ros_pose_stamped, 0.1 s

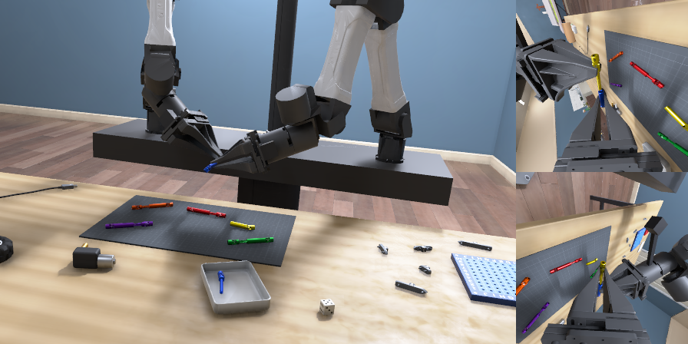R 296 -57 112, 25 74 -62, -2 64 76, 8. L 353 -40 111, 35 -86 -38, 1 41 -91, 8. Camera 1239 241 361, -94 -21 -27, -24 97 7
right_pose: {position: {x: 0.2963, y: -0.0568, z: 0.1124}, orientation: {x: 0.042, y: 0.899, z: 0.419, w: 0.117}}
right_gripper: {position: 0.0076}
left_pose: {position: {x: 0.3526, y: -0.0404, z: 0.1109}, orientation: {x: -0.094, y: 0.825, z: -0.537, w: 0.153}}
left_gripper: {position: 0.0077}

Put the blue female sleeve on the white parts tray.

right_pose: {position: {x: 0.2967, y: -0.0574, z: 0.1116}, orientation: {x: 0.044, y: 0.900, z: 0.419, w: 0.116}}
right_gripper: {position: 0.0000}
left_pose: {position: {x: 0.3517, y: -0.0406, z: 0.1111}, orientation: {x: -0.090, y: 0.824, z: -0.538, w: 0.152}}
left_gripper: {position: 0.0000}
